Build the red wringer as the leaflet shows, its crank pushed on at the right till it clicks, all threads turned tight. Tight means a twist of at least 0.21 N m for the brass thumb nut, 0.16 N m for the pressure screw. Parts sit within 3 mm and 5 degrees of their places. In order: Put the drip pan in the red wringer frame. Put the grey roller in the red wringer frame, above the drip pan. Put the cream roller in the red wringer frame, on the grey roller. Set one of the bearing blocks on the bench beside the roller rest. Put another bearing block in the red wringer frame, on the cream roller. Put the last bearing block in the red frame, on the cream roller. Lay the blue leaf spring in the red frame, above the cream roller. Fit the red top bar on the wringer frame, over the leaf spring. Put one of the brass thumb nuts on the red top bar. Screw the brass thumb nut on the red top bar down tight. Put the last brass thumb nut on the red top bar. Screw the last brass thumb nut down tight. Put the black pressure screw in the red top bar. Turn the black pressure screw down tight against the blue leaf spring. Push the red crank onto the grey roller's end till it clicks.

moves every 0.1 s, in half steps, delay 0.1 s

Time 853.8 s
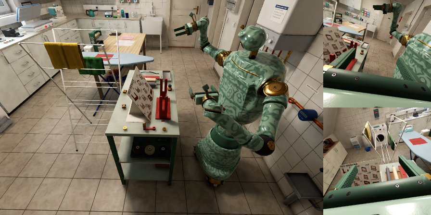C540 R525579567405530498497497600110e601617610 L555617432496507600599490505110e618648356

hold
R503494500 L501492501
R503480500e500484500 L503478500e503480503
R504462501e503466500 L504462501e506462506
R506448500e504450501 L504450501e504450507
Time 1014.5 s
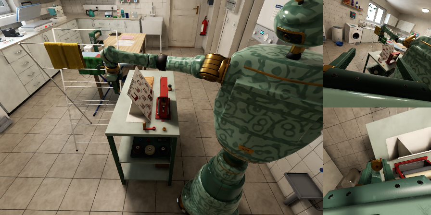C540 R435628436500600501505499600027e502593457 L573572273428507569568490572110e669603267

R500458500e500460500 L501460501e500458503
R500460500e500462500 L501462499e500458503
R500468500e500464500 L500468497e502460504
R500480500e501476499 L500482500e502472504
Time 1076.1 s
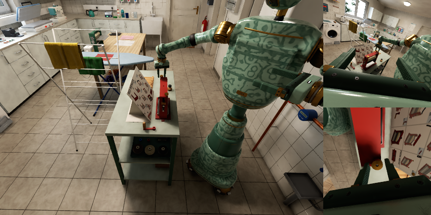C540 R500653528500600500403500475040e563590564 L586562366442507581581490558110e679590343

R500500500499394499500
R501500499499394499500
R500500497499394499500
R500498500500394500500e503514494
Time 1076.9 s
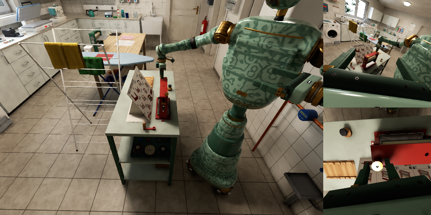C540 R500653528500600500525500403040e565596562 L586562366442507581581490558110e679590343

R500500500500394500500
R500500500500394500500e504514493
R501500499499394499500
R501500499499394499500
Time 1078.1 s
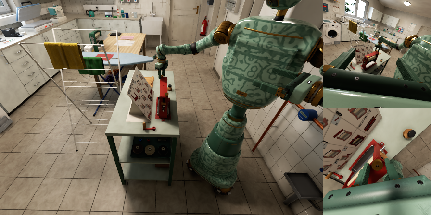C540 R500654528500600500551500586040e567605557 L586562366442507581581490558110e679590343

R500500500500392500500
R500500500499394501500e504516490
R500500500497394500500
R500500500499394499500
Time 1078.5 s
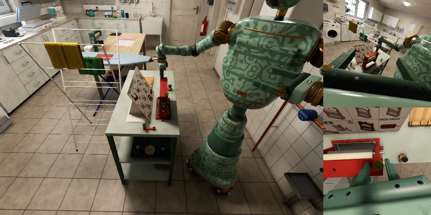C540 R500653528500600500475500597040e567608555 L586562366442507581581490558110e679590343

R500500500500400500500e501512490
R501500501500436500500
hold
hold
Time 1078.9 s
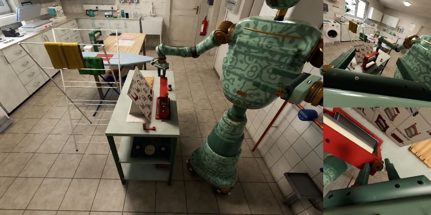C540 R500654528500600500426500567040e567610553 L586562366442507581581490558110e679590343

hold
R500498500500500500460
hold
hold
hold
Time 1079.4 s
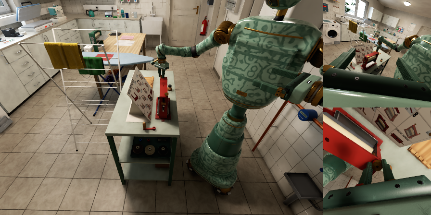C540 R500653529500600500426500567025e567610553 L586562366442507581581490558110e679590343

R503500497500524500500
R501500499500566500500e499496504
R501500499500596500500
R501500499500606500500
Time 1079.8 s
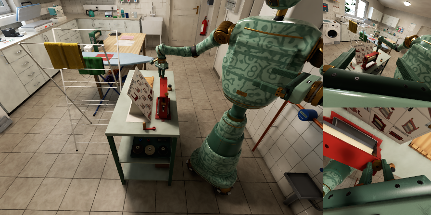C540 R500653529500600500442500582025e567609554 L586562366442507581581490558110e679590343

R501500499501606501500e500488508
R501500499501606501500
R501500499501608501500
R501500499503608500500e497488509
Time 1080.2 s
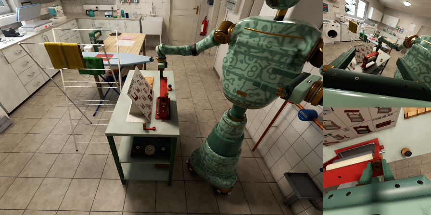C540 R500653529500600500516500599025e567607556 L586562366442507581581490558110e679590343

R501500499503608500500
R501500499503608500500
R501500499503606500500e497486509
R501500499500606500500
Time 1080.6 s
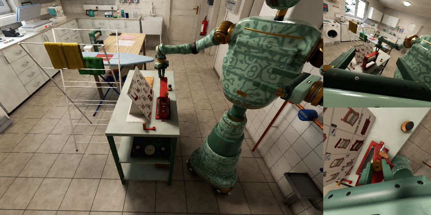C540 R500654529500600500581500558025e566604558 L586562366442507581581490558110e679590343

R501500499500608500500
R501500499501606499500e496488507
R501500499501606499500
R501500499501608501500
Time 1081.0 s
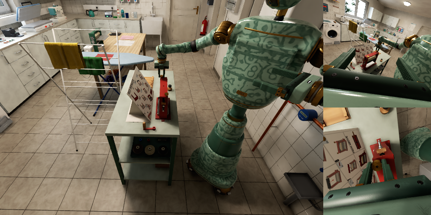C540 R500654528500600500599500484025e566601559 L586562366442507581581490558110e679590343

R501500499501606501500
R500500500501606499500e496488504
R500500500501606499500
R500500500501606501500
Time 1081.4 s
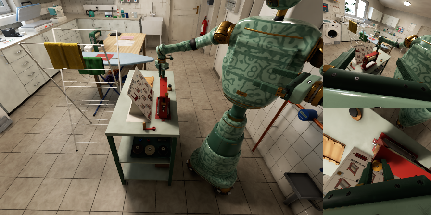C540 R500654528500600500559500419025e565598561 L586562366442507581581490558110e679590343

R500500500501608501500
R500500500503608500500e496488504
R499500501503606500500
R499500501503606500500
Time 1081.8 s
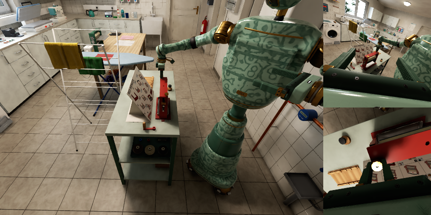C540 R500654528500600500483500401025e565595562 L586562366442507581581490558110e679590343

R499500501503606500500
R500500503503606500500e496488504
R500500503503606500500
R500500503503606500500
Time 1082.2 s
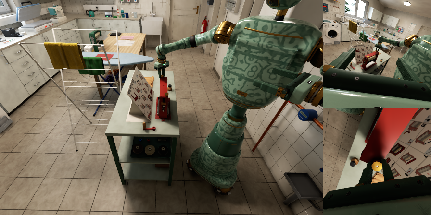C540 R500654528500600499419500442025e564593563 L586562366442507581581490558110e679590343

R500500503503584500500
R500498503503542500500
hold
hold
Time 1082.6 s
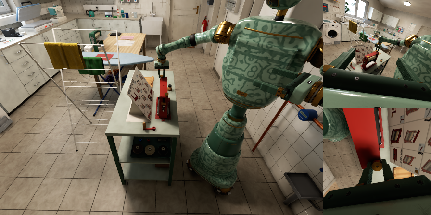C540 R500654528500600499400500495025e563590564 L586562366442507581581490558110e679590343

hold
R500498503501498499515
hold
hold
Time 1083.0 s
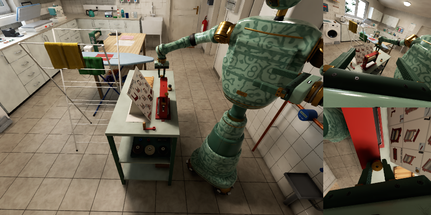C540 R500654528500600499400500495040e563590564 L586562366442507581581490558110e679590343

hold
R500500500500476500500
R500500500500436500500e504514496
R501500499500406500500
